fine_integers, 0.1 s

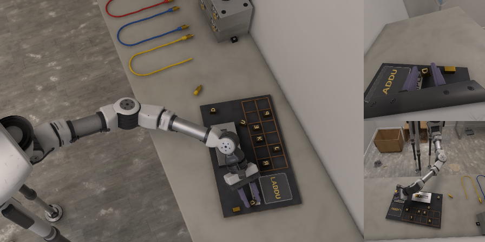R 711 -584 895, -22 -81 -54, -97 26 0, 33. Camera 274 -729 2444, 27 31 -91, 74 -67 -1
71139,-58354,89545,13637,-17853,7451,3300

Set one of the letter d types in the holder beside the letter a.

71139,-58353,88945,13648,-17855,7456,3300
